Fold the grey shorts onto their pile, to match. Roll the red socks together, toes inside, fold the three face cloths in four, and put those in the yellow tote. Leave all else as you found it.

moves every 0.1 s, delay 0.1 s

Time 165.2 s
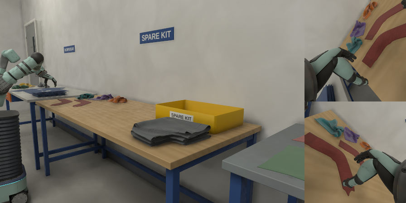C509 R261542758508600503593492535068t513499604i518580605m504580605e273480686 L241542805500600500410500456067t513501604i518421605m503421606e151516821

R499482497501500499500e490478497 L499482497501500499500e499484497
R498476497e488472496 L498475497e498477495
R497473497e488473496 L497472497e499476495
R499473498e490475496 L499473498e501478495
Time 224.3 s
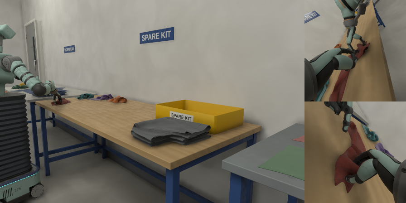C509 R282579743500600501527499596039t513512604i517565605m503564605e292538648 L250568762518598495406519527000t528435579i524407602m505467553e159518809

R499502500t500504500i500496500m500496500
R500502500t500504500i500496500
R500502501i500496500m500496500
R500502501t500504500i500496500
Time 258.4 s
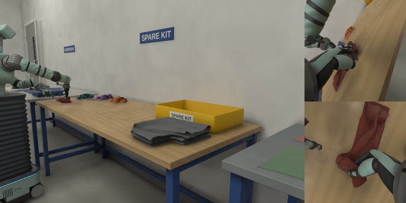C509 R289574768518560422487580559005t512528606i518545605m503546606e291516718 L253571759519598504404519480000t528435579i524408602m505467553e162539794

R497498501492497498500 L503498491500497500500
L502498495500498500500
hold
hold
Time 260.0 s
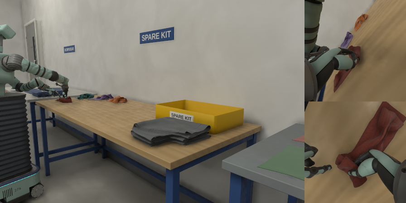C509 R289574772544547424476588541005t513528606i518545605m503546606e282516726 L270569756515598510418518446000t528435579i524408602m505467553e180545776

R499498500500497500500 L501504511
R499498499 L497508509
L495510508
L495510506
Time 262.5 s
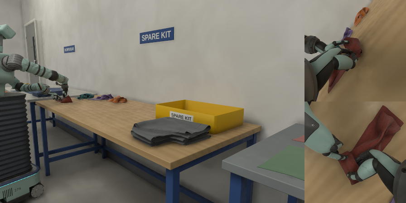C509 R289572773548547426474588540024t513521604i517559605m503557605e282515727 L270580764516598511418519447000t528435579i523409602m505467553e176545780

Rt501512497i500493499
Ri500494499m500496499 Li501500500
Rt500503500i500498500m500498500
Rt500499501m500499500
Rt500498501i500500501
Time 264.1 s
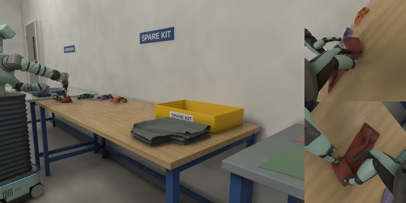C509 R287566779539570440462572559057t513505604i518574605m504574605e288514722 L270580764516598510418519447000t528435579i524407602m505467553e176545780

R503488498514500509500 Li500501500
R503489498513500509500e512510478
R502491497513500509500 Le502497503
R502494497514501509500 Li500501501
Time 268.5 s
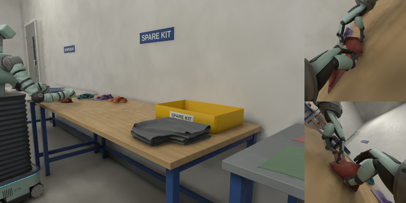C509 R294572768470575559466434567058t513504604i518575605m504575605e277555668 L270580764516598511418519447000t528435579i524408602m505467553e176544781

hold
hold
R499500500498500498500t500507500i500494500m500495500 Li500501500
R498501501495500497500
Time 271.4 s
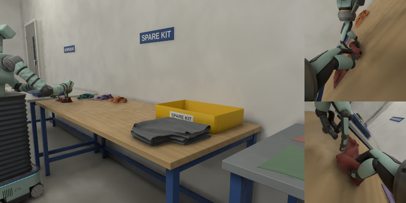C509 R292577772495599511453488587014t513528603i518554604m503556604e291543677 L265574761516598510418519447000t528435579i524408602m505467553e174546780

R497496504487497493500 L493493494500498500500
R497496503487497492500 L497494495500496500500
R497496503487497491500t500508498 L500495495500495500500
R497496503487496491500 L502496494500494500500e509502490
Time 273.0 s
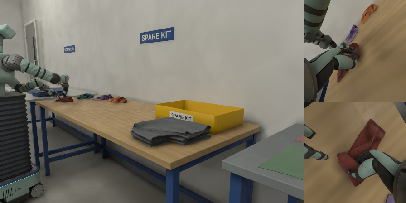C509 R290574775547569445455572553011t513529604i517552604m503553604e290521716 L268570753513598513429519432000t528435579i524407602m505467553e183547768

R495498502488497490500 L502497501e505493507
R496499502489497490500t500510497 L502498501e505493507
R496499502491497491500 L502498501e503494505
R497498501494498494500 L501498501e502497503
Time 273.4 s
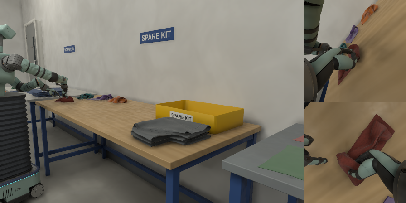C509 R289573776559551437465586537011t513529604i517551605m503553604e282518725 L270569753513598513429519432000t528435579i524407602m505467553e185545771

R498498500497499497500i500494498m501497500
hold
R499498499
Ri500494498m500497499
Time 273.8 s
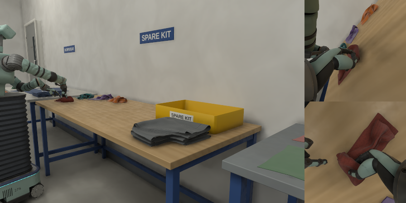C509 R289573777562545436468589533011t513529604i517551605m504553605e278518728 L270569754513598513429519432000t528435579i524407602m505467553e185544771

hold
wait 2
R499498498t500511497
hold
Ri500494498
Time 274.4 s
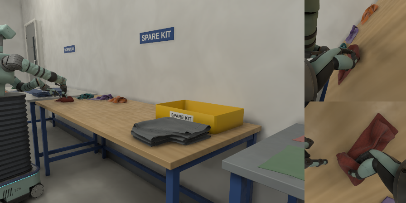C509 R289573777562546436468589533010t513529604i517551605m504552605e279518728 L270569754513598513429519432000t528435579i524407602m505467553e185544771

Ri500493498
Rm500497499
L501499502
R499499499 L505499506
R499500499 L508498511
R499501499t500512496 L509498514
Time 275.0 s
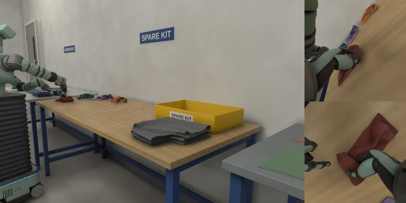C509 R289573777562546436468589533010t513529604i518551605m504552605e279518728 L272569756513598513429519432000t528435579i524407602m505467553e186543772

L506500514
L501503512
L497506510
L494509508e494498510
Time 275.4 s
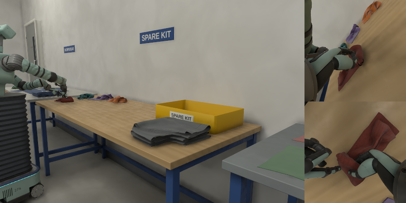C509 R289574777562546436468589533010t513529604i518551605m504552605e279518728 L274570761513598513429519432000t528435579i524407602m505467553e186541775

L494511507
L495510505
L495510503
L496510502i499501500
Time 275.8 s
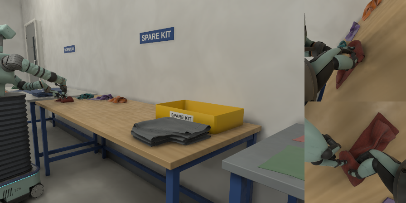C509 R289574777562546436468589533010t514529604i518552605m504552605e278518728 L272575764514598513429519432000t528435579i525407602m505467553e184541778

L497509502i499501500
L498507501
L498505501i498503501
hold
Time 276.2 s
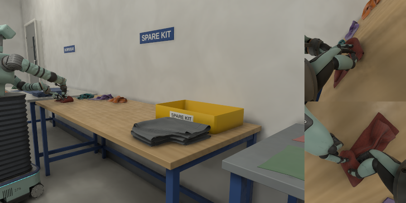C509 R289574777562546436468589533010t516531604i517556606m504552605e278518728 L271579765514598514429520432000t528435579i526405601m505467553e182542778

L499502501i497505502
hold
Li497506502
hold
Li497507503
hold
Li497507503
Li496507503
hold
Li497507502
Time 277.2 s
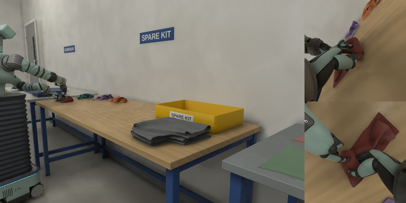C509 R289574777562546436468589533010t516531604i517556606m504552605e278518728 L271579765515598514429520432000t528435579i524407602m505467553e182542778

Li497507502
hold
Rt498509497
Rt498505498i500491498m500499500 Li498507502
R499495499t497497500i500497499m500504500
R499494500t496490500i500502499m500507500
R499493501501500501500t496489500i500502499
R499494501t497490500m500505500
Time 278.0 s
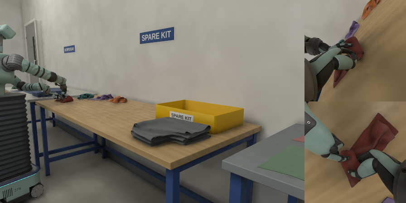C509 R289573777562546436468589533017t515527604i517559606m504555605e278518728 L271579765515598514429520432000t528435579i523409602m505467553e182542778

R499495500i501498499
Rt500499500m500501500 Li500503501
Ri501499499m500501500
Rt500507499i500496499m500499500 Li501502501
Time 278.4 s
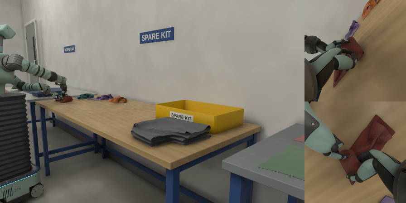C509 R289572777561547436468588534029t513518604i518560605m503560605e279517728 L271579765514598514429520432000t528435579i522410603m505467553e182542778

Rt501511498i499493499m500497499 Li501501501
Rt501512498i499492499 Li501501501
Li501501500
Ri500494499m500498500 Li501501500
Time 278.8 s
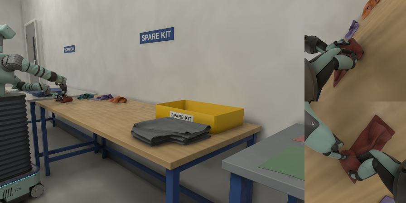C509 R289572777561547436468588534017t513528603i517557605m504557604e279517728 L271579765514598514429520432000t528435579i523410603m505467553e182542778

Rt500501500i500496500
Rt500499501i500497500m500499501 Li501500500
hold
Rt500499500
Rm500499500
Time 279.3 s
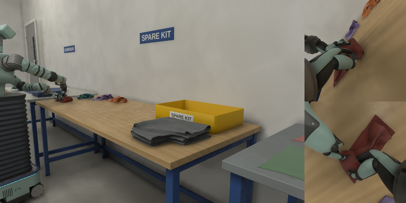C509 R289572777561547436468588534017t513527604i517557605m504556605e279517728 L271579765514598514429520432000t528435579i524409602m505467553e182542778

R498496501501500502500t500498500i501500500m500501500 Li501500500
R495492505504500504500t500490502i501507501m500509501
R493489508507500506500t500481501i501516500m500517500
R491486509510500509500t500480500i500516499m500517500 Li500501500
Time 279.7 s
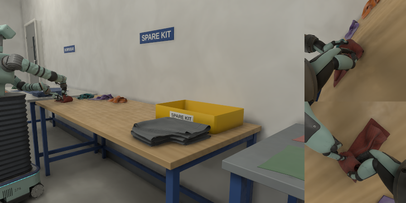C509 R288571779560550438465587536023t513523604i518559606m503558605e280517728 L271579765514598514429520432000t528435579i525408602m505467553e182542778

R494484507511500511500i500514499 Li499500500
R498485503512500512500i500506500 Li499501500
R501486500512500512500t500497500m500502500 L500499499500500500500
R503487498512500512500i500499500
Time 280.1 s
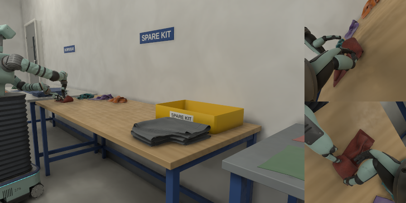C509 R285565782549571449451571551059t513504604i518577605m503575605e286516724 L271579765514598513429519432000t528435579i524407601m505467553e182542778

R503489498512500512500
R502491498512500511500 Li500501501
R502492498511500511500e507512482
R503494498511500512500 Li500502501
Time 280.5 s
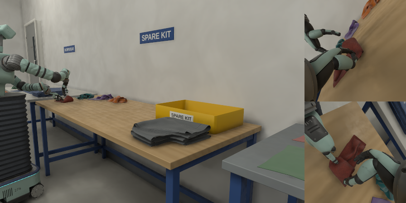C509 R287561782536586464440551562060t513503604i518575605m503575605e293518715 L271579765514598513429519432000t528435579i524407602m505467553e182542778

R503497497512500512500
R503498496512501511500
R504498495512500511500
R504498495512500512500
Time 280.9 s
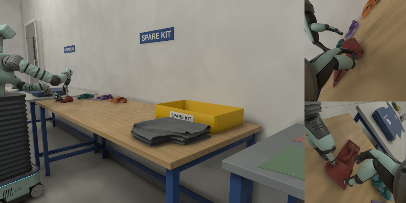C509 R288561782519596480433527569060t513503604i518575605m503575605e295524706 L271579765514598513429519432000t528435579i524408602m505467553e182542778

R504499495512500512500 Li500502501
R505499494511500511500
R505499493511500511500
R506499493512500511500
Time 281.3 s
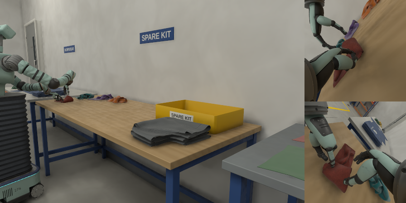C509 R290561780502600498430503572060t513503604i518575605m503575605e296530697 L271579765514598513429519432000t528435579i524408602m505467553e182542778

R506499493512500511500
R506500492512500511500
R505500493511500510500
R504499495508500508500
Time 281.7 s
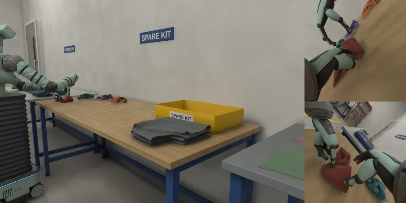C509 R292561777485597516432478570060t513503604i518575605m503575605e294536689 L271579765514598514429519432000t528435579i524408602m505467553e182542778

R503499496505500505500
Li501502500
hold
hold
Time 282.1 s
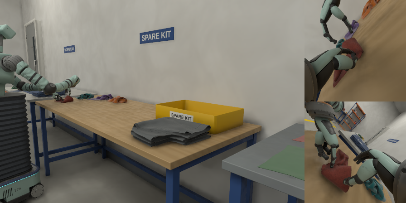C509 R293561776478595523434469568060t513503604i518575605m503575605e293539687 L271579765514598514429519432000t528435579i524408602m505467553e182542778

hold
R498498500
hold
R498498501
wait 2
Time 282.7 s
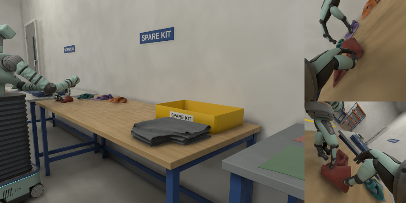C509 R293561777479595523434469568060t513503604i518575605m503575605e293539687 L271579765514598514429519432000t528435579i524408602m505467553e182542778

Li500502501
R499499499t500497500i500503500m500503500
R499501497501499501500
R499503496503498503500
R499505495505496505500
R499507494507495507500
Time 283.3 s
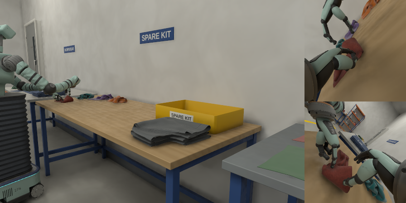C509 R293562776476594524434466567065t513501605i518578605m503578605e292539686 L271579765514598514429519432000t528435579i524408602m505467553e182542778

R499508496507497508500
R499509498507498508500
R499509499508499508500
R499510499508500508500
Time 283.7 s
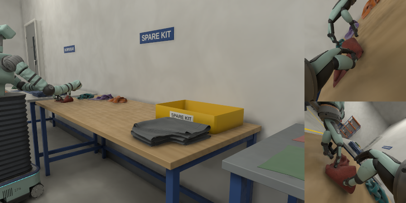C509 R293566775464588532435452559065t513500605i518578605m503578605e290542686 L271579765514598514429519432000t528435579i524408602m505467553e182542778

R499510500507500508500
R498509500507500508500
R498507500506501506500
R498505501504501504500
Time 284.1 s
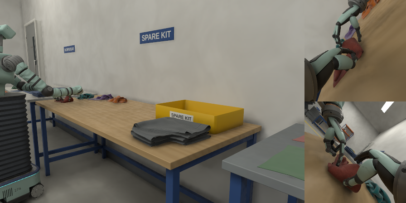C509 R293570775453578542442437552065t513500605i518578605m503578605e286545688 L271579765514598514429519432000t528435579i524408602m505467553e182542778

R498502500502500502500
Li499502501
hold
hold
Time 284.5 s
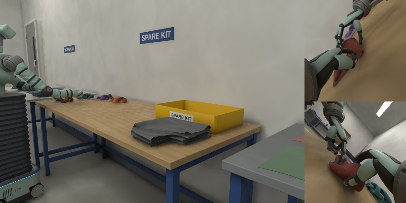C509 R292572775450574545445433550065t513500605i518578605m503578605e285546689 L271579765514598514429519432000t528435579i524408602m505467553e182542778

R498500501498500498500t500505500i500495500m500495500
R497501502497500496500 Li500502501
R496502502495500494500t500505500i500495500m500495500 Li501502501
R496503502493500492500t500505500i500496500m500495500
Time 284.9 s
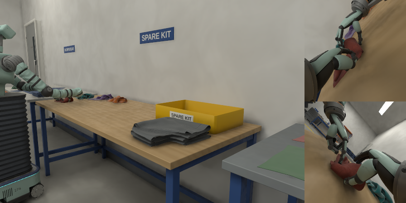C509 R292573776453578542442437552057t513504605i518574605m503574605e285545689 L271579765514598514429519432000t528435579i523408602m505467553e182542778

R496504503492500491500m500499500
R496503503492500491500t500508500i500494500m500497500
R496502502492500492500t501513499i500491499m500496499
R496502502493500492500t501513499m500494500
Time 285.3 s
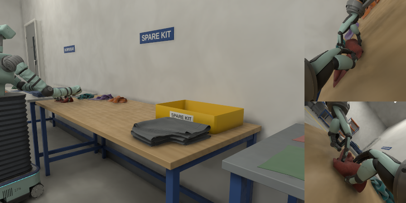C509 R291576777464587532435452558047t513510605i518569605m503571605e286545689 L271579765514598514429519432000t528435579i524408602m505467553e182542778

R496501502493500491500t500508499i500494500m500495500
R496501502493500491500m500495500
R497500502494500493500t500501500m500496500
R498500501496500496500
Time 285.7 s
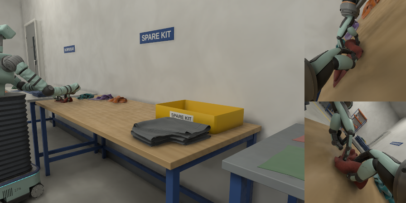C509 R290577777476594523430467563031t513519604i518562605m503565605e287543689 L271579765514598514430519432000t528435579i524408602m505467553e182542778

R498500500498500498500t500499500i500499500m500498500 Li501501500
R498499500499500499500m500498500
hold
hold
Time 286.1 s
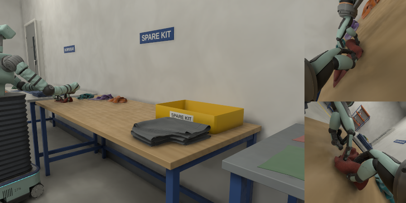C509 R290577777478596520429471564032t513517604i518561605m503563605e288543690 L271579765514598514430519432000t528435579i524408602m505467553e182542778

Rt500504500i500498500m500498500 L498497500
R498498500499500499500t501509499i500495499m500497499 L498495499
R498498501t501512498i500493499m500496499 L497494498i500501500
R498498501499500499500t501511498i500493499m500495499 L496492497
R497498501498500498500 L495491496
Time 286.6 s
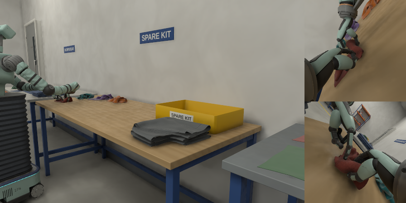C509 R290577777479596519429472564023t513523603i518557605m503560604e288542690 L271578765514598513429519432000t528435579i525408602m505467553e182543778

R497497501497500497500t500506499i499495499m500496500 L494491495
R497497501495500494500t500506499i499495499m500496500 L492491494i500499500
R497497502492499491500t500506499i500495499 L491491492e498502499
R496496502491499489500t501507499i500495499m500497500 L491492490
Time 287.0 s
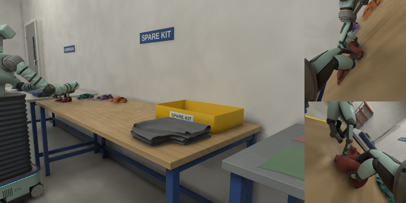C509 R290577778483597515428477565016t513527603i518554604m503557604e289541691 L269575763514598513429519432000t528435579i524409602m505467553e180544777

R497496502490499489500i500494499m500497500 L492492491
R497496501490499489500t501507498m500496499 L494493492500498500500
R497496501490498488500t500508498i500494499m500496499 L497495492500495500500
R497495501490498488500i500494498m500496499e501491514 L501496491500493500500
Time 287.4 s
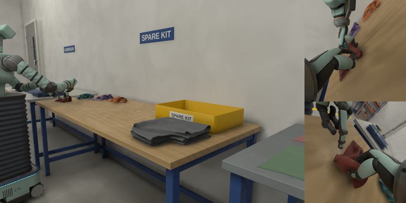C509 R289576778501600500425501566013t513528603i518553605m503554605e292537695 L266572759514598513430519431000t528435579i525408602m505467553e180546775

R497495500490498488500i500494498 L504497490500493500500
R497496500490498488500t500509497i500493498 L505496488500493500500e513498484
R497496500490498488500 L506496488500493500500e514495486
R496496500490498488500 L506497489500493500500e514495486
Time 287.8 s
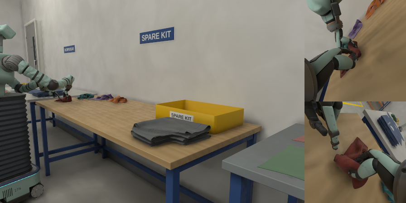C509 R289575778519597485425524561012t513527604i518551604m503553604e292533701 L267571754512598514438519424000t528435579i525408602m505467553e184547767

R496496500490498487500m500497499 L505497490501493500500e513496487
R496497500490497487500 L503497493501494500500e510496490
R496497500491497488500 L502497495500495500500e508496494
R496497500491498488500 L501497497e506495499
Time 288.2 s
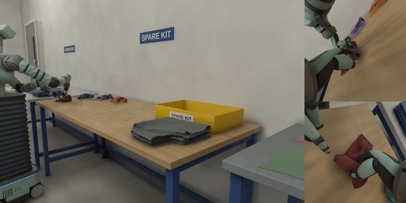C509 R289574778538588472430547553011t513528604i518551604m503552604e292528707 L270570750510598516446519418000t528435579i525408602m505467553e189545761

R496498500491498487500 L501497499e505494504
R495498501491498487500 L501497500e505493505
R495499501491498487500 L501497500e505494505
R495499501491497487500 L502497500e505493506
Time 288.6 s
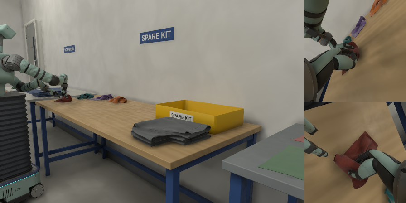C509 R288573777554575462439566544011t513528604i518551604m503552604e289525714 L271570750510598516448519417000t528435579i525408602m505467553e191543762

R496499500491497487500 L502498501e505493506
R495499500491498487500 L502497502e505493507
R495499501492498488500 L502498502e505492507
R496499500493498490500 L502498502e505492507
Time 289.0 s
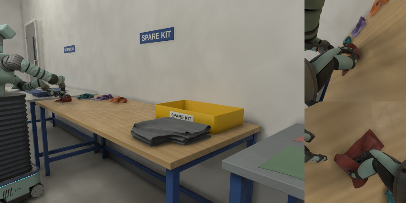C509 R287573778569557455452582531011t513528604i518551604m503552604e283522722 L273569750510598516448519417000t528435579i525408602m505467553e193541764

R497498500495499493500 L501498501e504493506
R498498500498499496500 Le503496504
R499498499
hold
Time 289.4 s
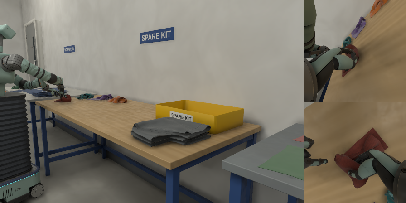C509 R286573778575546453461589524011t513528604i518551604m503552604e279522725 L273569751510598516448519417000t528435579i525408602m505467553e195538766

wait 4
R499498499
hold
hold
hold
L499498500
hold
hold
hold
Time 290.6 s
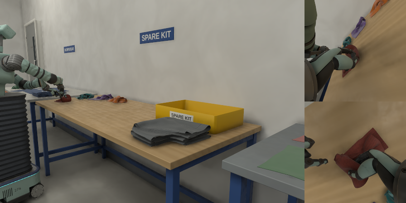C509 R286573778576546453461589524011t513528604i518551604m503552604e280522725 L274569751510598516448519417000t528435579i525408602m505467553e195538766

hold
L499499500
R499499499 L500499505500503499500
L501498511500506499500e500487522
R499500499 L502498516500510500500e500479533
L501499519500513500500e496478536
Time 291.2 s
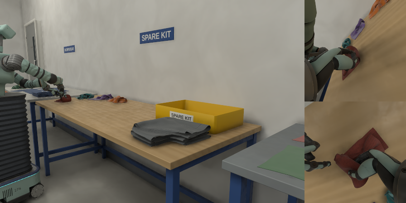C509 R287573778576546453461589524011t513528604i518551604m503552604e280522725 L274569754512598516443519420000t528435579i525408602m505467553e195536770

R499500499 L498499518500514500500
L495499515499512500500
R498499499 L493503511499507500500
L492508509
